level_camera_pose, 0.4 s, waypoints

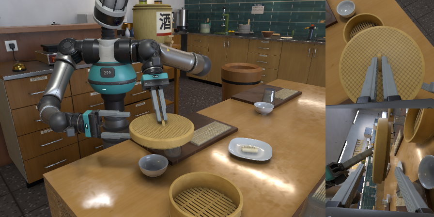R -117 342 732, 99 -1 -14, 1 100 0, 64. L -6 305 709, 18 81 -56, -95 0 -30, 8. Camera 538, 0 36 93, 100 1 0
R471585433599499486501600500064 L499576427518581444405500470008

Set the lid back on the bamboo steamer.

R456585435599499487501600499064 L513577412528581448412500452000
